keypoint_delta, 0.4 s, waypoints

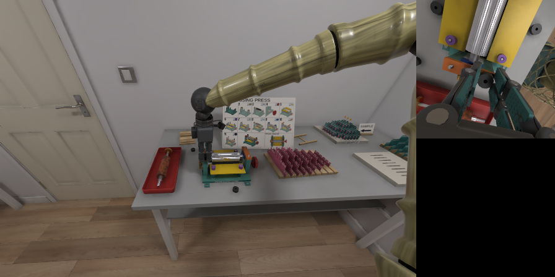R -14 380 452, 0 100 0, 10 0 -99, 25. Base. Camera 511, 0 55 83, 100 0 0

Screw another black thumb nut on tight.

R499499500499499509500499489 B500500500
